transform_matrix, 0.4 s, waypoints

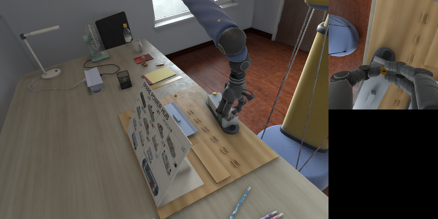R 616 -174 79, 6 0 -100, 99 -10 5, 7, tips 0 -17 158, 15 12 159, -15 14 160. Camera 1191 188 707, -41 -64 -65, -77 62 -13
matrix: 0.104 0.993 0.055 0.616 0.995 -0.104 0.001 -0.174 0.006 0.055 -0.998 0.079; gripper: 0.007; thumb: 0.000 -0.017 0.158; index: 0.015 0.012 0.159; middle: -0.015 0.014 0.160

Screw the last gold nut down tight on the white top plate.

matrix: 0.099 0.994 0.054 0.617 0.995 -0.099 0.000 -0.175 0.006 0.054 -0.999 0.079; gripper: 0.017; thumb: 0.000 -0.021 0.158; index: 0.015 0.017 0.159; middle: -0.015 0.019 0.160
